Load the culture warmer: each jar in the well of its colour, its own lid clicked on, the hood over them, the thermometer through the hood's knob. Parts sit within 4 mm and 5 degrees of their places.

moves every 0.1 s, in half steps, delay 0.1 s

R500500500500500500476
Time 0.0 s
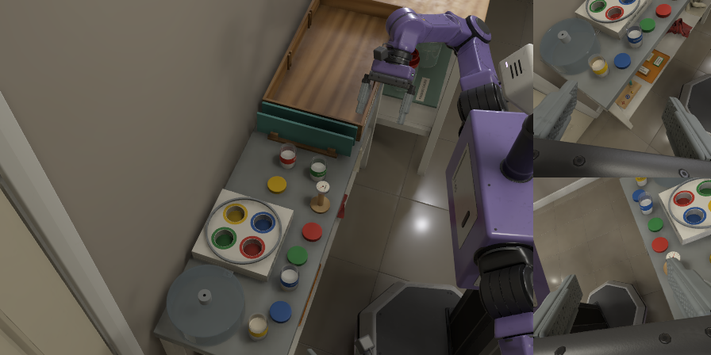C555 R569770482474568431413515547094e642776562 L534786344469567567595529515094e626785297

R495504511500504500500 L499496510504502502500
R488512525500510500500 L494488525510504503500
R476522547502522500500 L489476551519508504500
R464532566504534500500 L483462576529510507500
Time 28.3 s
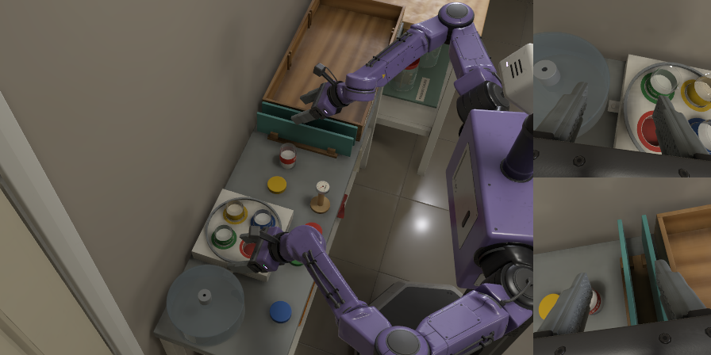C555 R523813524431568523531499595070e629766563 L484816414428565524531500595072e559755331

R476564400498472500500 L555458368499472494500
R483564429498478500500 L554460372499474494500
R492556457498484500500 L552462378497476494500
R496536480 L542468401498482496500
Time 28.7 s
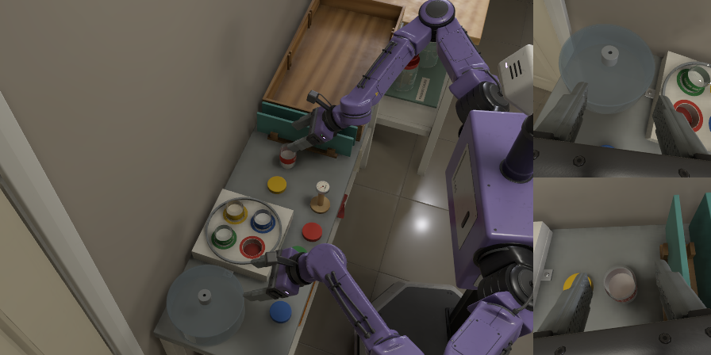C555 R519823509428568513517500599070e615760560 L493809392427567513517499599072e572753316

R499520494 L533476426498488496500
L520486456
hold
hold
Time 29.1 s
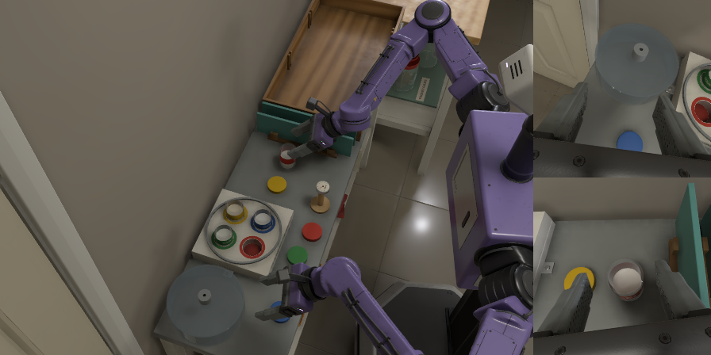C555 R519826507428568510514500599070e613761560 L498805381427568508511500599072e583754308

hold
hold
hold
R494510501
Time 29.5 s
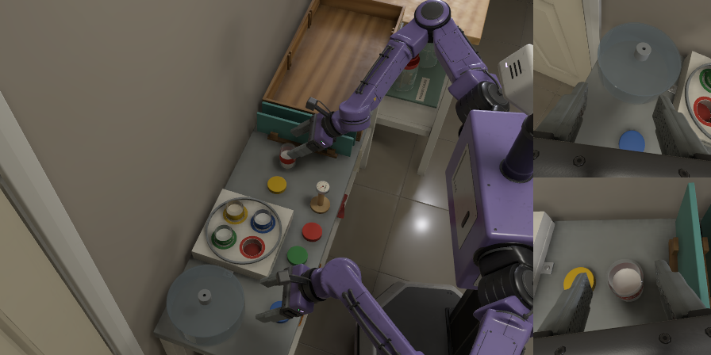C555 R519826508428568510514500599070e613761560 L498805380428569508510500599072e584754307

R484522504
R473540507
R465550508
R466550505
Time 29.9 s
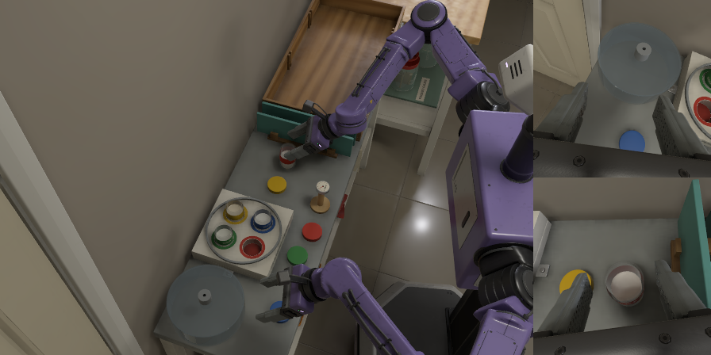C555 R516830508428568510514500599070e610761559 L499805380427568507510500599072e584754307

R472542505
R482526504
hold
R498504500
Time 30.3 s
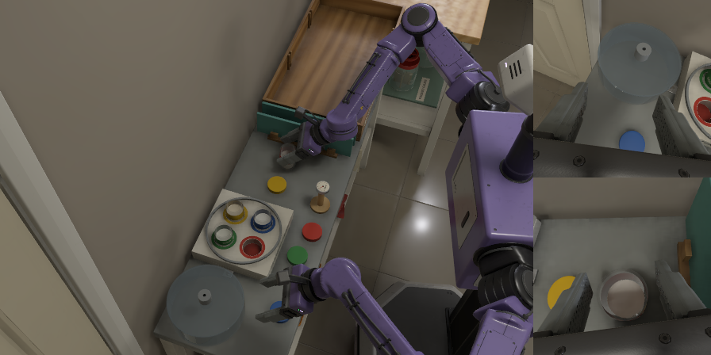C555 R512837509428568510514500599070e604762557 L498805380428568507510500599072e584754307

hold
hold
R500500500500500500460
R500500500500500500460
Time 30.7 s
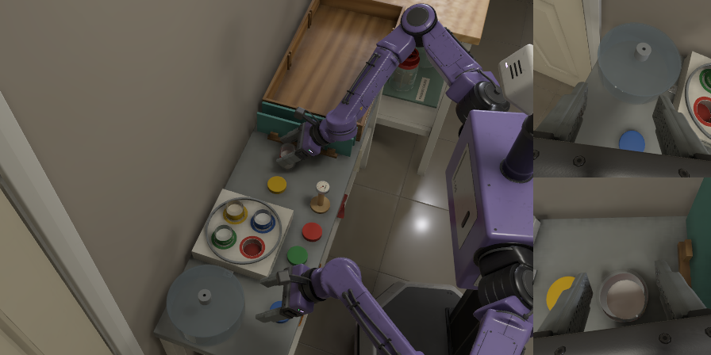C555 R512837509428568510514500599070e604762557 L498805380427568507510500599072e584754307

R500500500500500500460
R500500500500500500490
R500490500500500500490
R500474498500500500490
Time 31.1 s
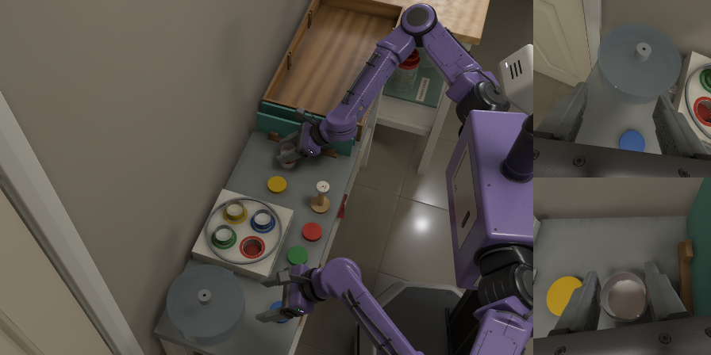C555 R512837509428568510514500599048e604762557 L498805380427568507510500599072e584754307

R497452488500496500500
R491432469500492500500
R482422443500488500500
R474422416500484500500
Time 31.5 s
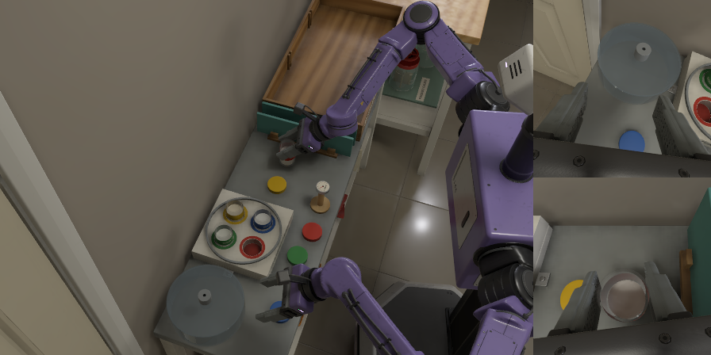C555 R511829506428568509512500599048e605760557 L498805380427568507510500599072e584754307

R465432395500480500500
R460444381500478500500
R459452375500476500500
R459458371500474500500
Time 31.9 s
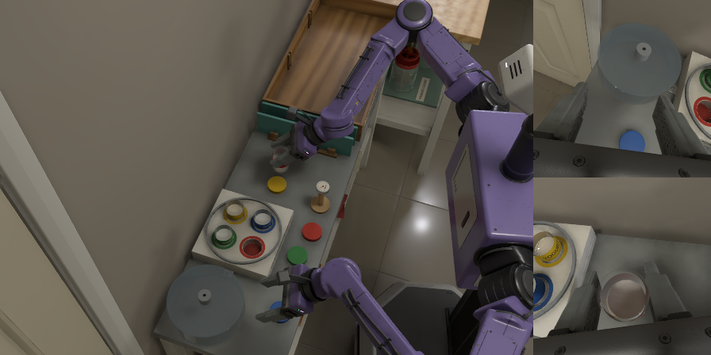C555 R505819490427568501501500600048e597753551 L498805380428568507510500599072e584754307

R461460369500474502500
R461462369498474502500
R461464369498474500500
R461466369498474500500
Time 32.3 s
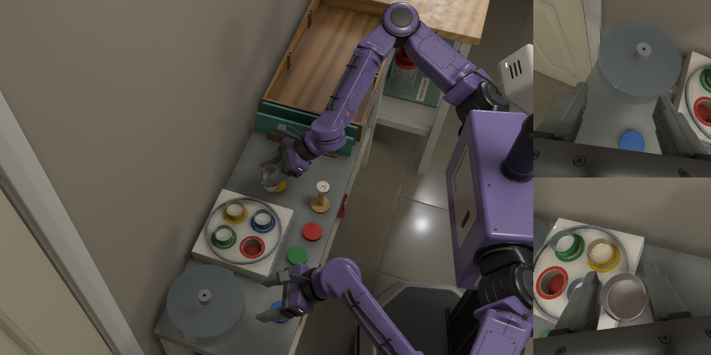C555 R498812469428568491487500599048e585748541 L498805380428568507510500599072e584754307

R459470369500474500500
R459478369500474500500
R461496375500476500500
R467518387498478502500
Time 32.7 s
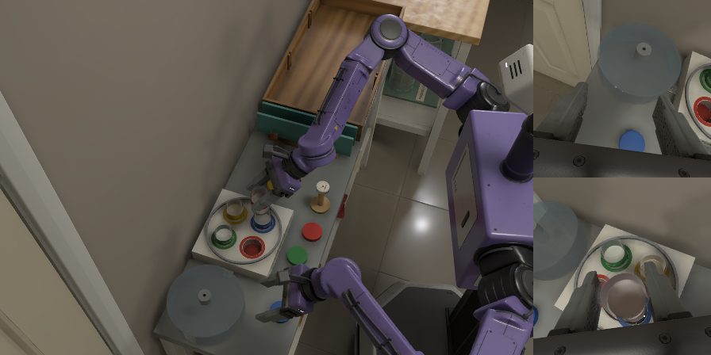C555 R492808447430569480473500596048e575746527 L498805380428568507510500599072e584754307

R473544408498482502500
R479572432500484502500
R486582457500486500500
R494578479
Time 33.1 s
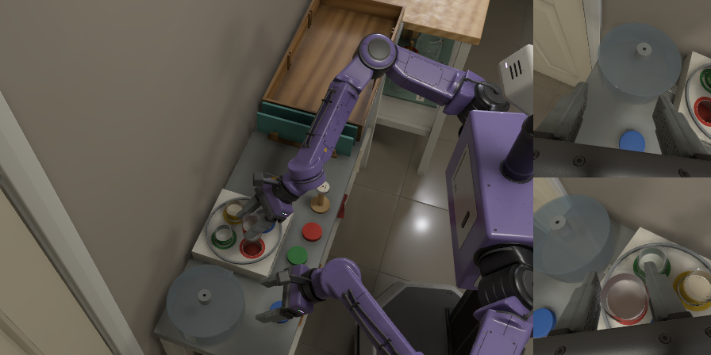C555 R487816432432569473463500593048e567750516 L498805380428568507510500599072e584754307

R497556494
R500532500500498500500
hold
hold
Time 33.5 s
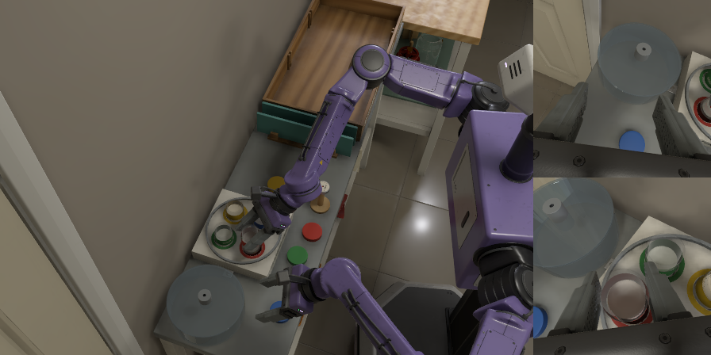C555 R486824430433569471460500592048e565757513 L498805380428568507510500599072e584754307

hold
hold
R502502504
R505502506
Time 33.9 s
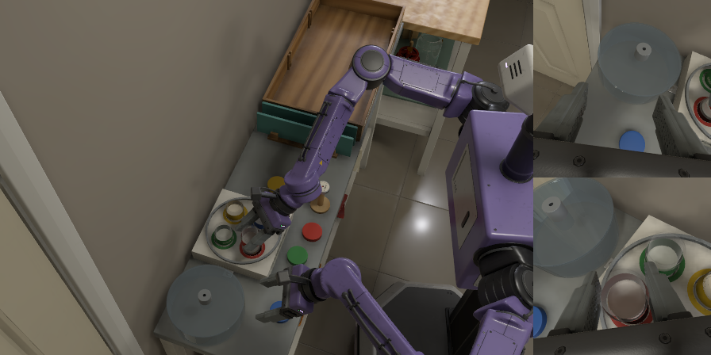C555 R486825430433569471460500592048e565757513 L498805380428568507510500599072e584754307

R505508506
R504514502
R502522500
R502526500
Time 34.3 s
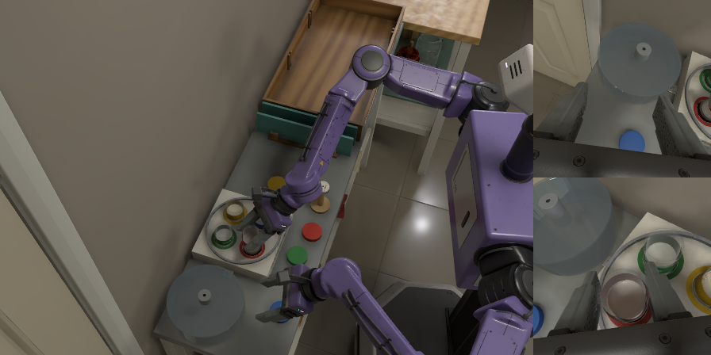C555 R487826431433569471460500592048e565758513 L498805380428568507510500599072e584754307

R500526500
R500526500
R500524500
R500522500
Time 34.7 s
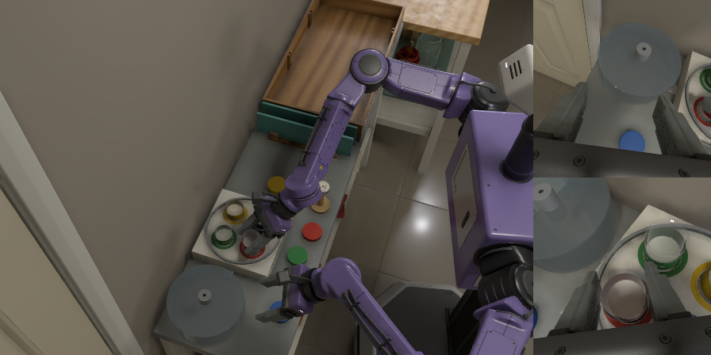C555 R487831431433569471460500592048e564760513 L498805380428568507510500599072e584754307

R502516502
hold
hold
hold
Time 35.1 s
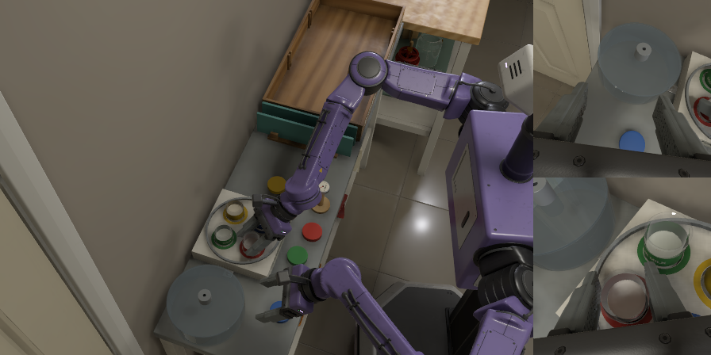C555 R487833431433568471460500592048e564762513 L498805380428568507510500599072e584754307

R500500500
hold
R500500500500500500513
hold
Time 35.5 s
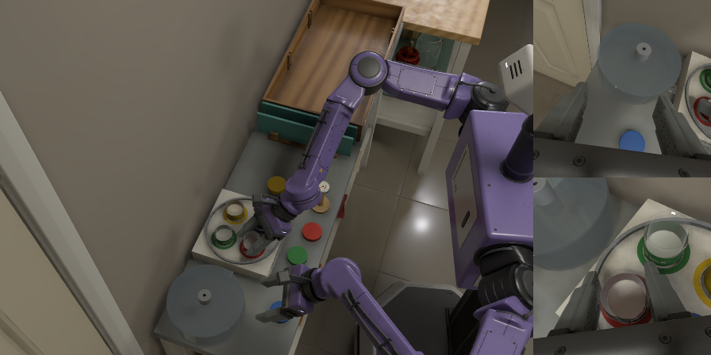C555 R487833431433569471460500592051e564762513 L498805380427568507510500599072e584754307

hold
R500500500
hold
hold
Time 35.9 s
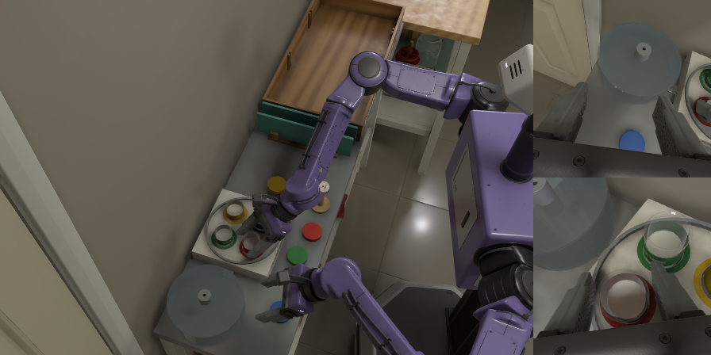C555 R487833431433568471460500592061e564762513 L498805380428568507510500599072e584754307

R508484503
R519468508
R534444515500502500500
R550432521500506500500
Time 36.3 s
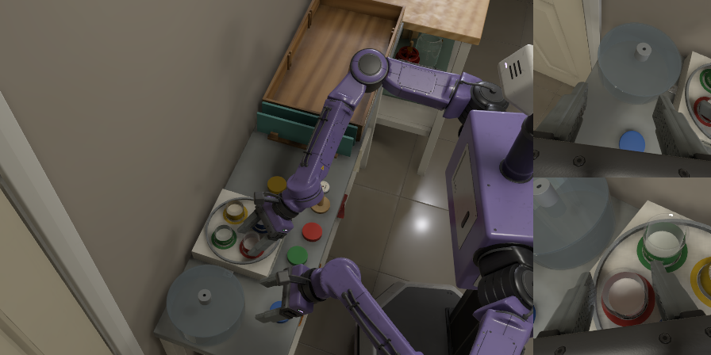C555 R489830431433568471460500592061e565761514 L498805380428568508510500599072e584754307

R573440531500514500500
R596464537500520500500
R613496541500528500500
R621520544500534500512
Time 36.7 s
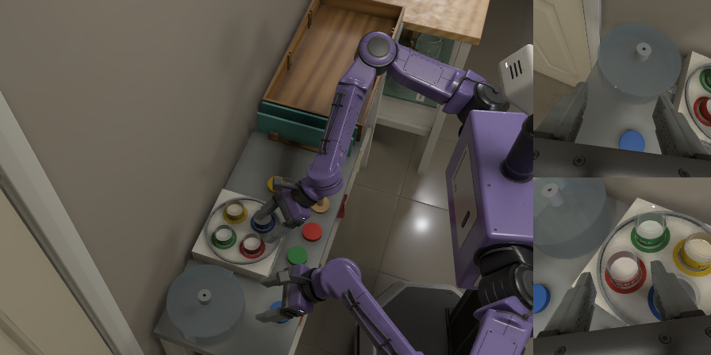C555 R501822436431568476467500594061e569753520 L498805380427568508510500599072e584754307

R625540544500536500500
R625552544500538500500
R621558542500536500500
R614556539500532500500
